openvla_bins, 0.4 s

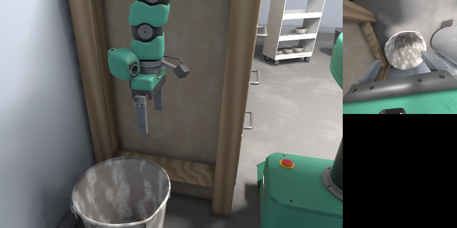R -50 6 683, 1 88 48, -25 46 -85, 110. Camera 827, 0 -88 -48

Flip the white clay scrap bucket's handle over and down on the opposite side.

124 131 127 126 120 125 255
